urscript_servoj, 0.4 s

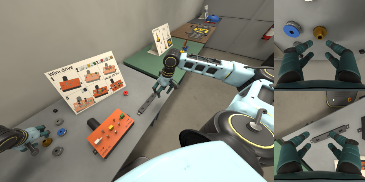R joints 85 88 -83 124 91 -91 -53, 373 -350 150, -1 1 -100, 1 100 1, 49, tips 19 -33 131, 19 32 131, -19 32 131, -19 -32 131. L joints 63 75 -79 118 52 -72 -16, 481 341 64, 38 17 -91, -40 92 1, 32, tips 19 24 131, 19 -24 131, -19 -24 131, -19 24 131. Torso joints 755. Base. Camera 122 -38 574, 58 -32 -75, -48 -88 0
servoj([1.4828, 1.5287, -1.4546, 2.1628, 1.5905, -1.5960, -0.9272]) # right
rq_move(143) # right
set_thumb([0.019, -0.033, 0.131]) # right
set_index([0.019, 0.032, 0.131]) # right
set_middle([-0.019, 0.032, 0.131]) # right
set_ring([-0.019, -0.032, 0.131]) # right
servoj([1.1034, 1.3007, -1.3819, 2.0678, 0.9117, -1.2589, -0.2828]) # left
rq_move(183) # left
set_thumb([0.019, 0.024, 0.131]) # left
set_index([0.019, -0.024, 0.131]) # left
set_middle([-0.019, -0.024, 0.131]) # left
set_ring([-0.019, 0.024, 0.131]) # left
set_torso([0.755])
set_base([0.000, 0.000, 0.0000])

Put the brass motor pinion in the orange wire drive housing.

servoj([1.4828, 1.5277, -1.4548, 2.1629, 1.5898, -1.5963, -0.9267]) # right
set_index([0.019, 0.033, 0.131]) # right
set_middle([-0.019, 0.033, 0.131]) # right
set_ring([-0.019, -0.033, 0.131]) # right
servoj([1.0744, 1.2867, -1.3978, 2.0395, 0.8755, -1.2194, -0.2618]) # left
rq_move(182) # left
set_index([0.019, -0.024, 0.132]) # left
set_middle([-0.019, -0.024, 0.132]) # left
set_ring([-0.019, 0.025, 0.132]) # left
